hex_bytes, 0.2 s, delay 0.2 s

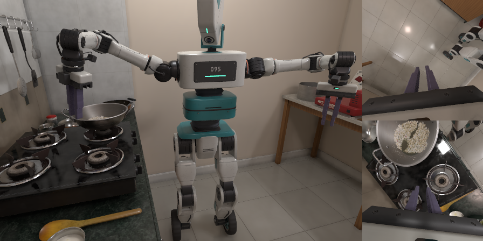R -392 254 741, -19 98 10, 84 22 -51, 24. L 619 345 844, 0 100 0, -84 0 55, 20. Base. Camera 545, -1 36 93, 100 2 0

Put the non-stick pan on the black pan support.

8097F9802800800800CFA800800800800800800D7F800800800
